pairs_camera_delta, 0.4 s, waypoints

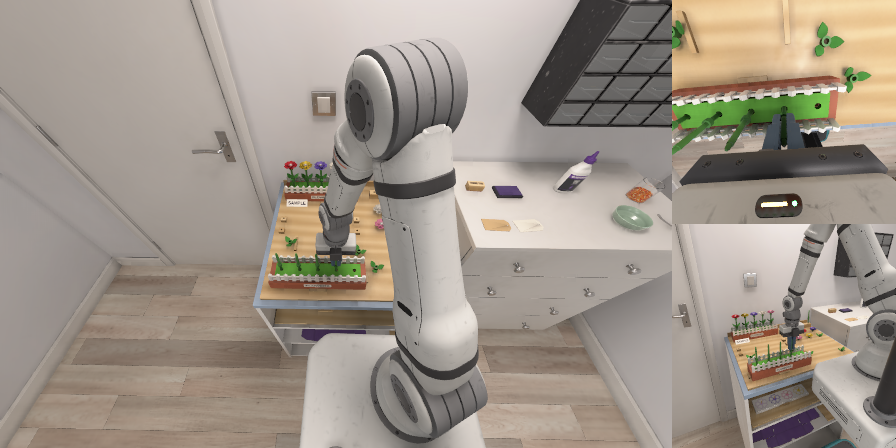R 0 117 775, 0 64 77, 100 1 -1, 7. Base. Head 2 51. Camera 793, 0 -63 -78

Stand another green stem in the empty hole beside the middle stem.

position x=+0 y=+9 z=+11 grip=-7 | base forward=+0 left=+0 turn_left=+0.0 | head pan=-0.2 tilt=-0.1
